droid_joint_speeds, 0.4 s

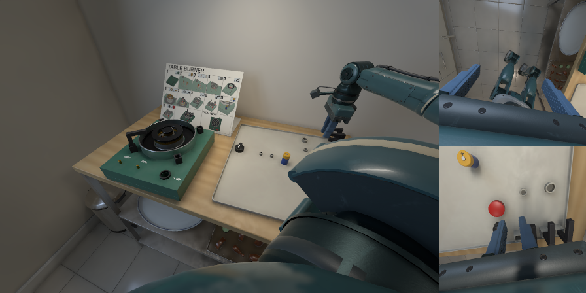R joints 81 111 -82 82 94 -90 -64, 216 -686 982, 1 0 -100, 57 -82 0, 22. L joints 155 57 -116 116 -47 104 -104, 309 251 1210, 0 0 -100, 34 -94 0, 110. Torso joints 397. Base. Head -41 40. Camera 93 -55 1335, 58 -50 -64, -65 -76 0

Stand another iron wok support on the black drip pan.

[0.00, 0.00, 0.00, 0.01, 0.00, 0.00, 0.01, 0.80, -0.01, 0.00, 0.00, 0.00, -0.01, 0.00, -0.01, 0.00, 0.000, -0.111, -0.085, 0.329, 0.00, 0.00]
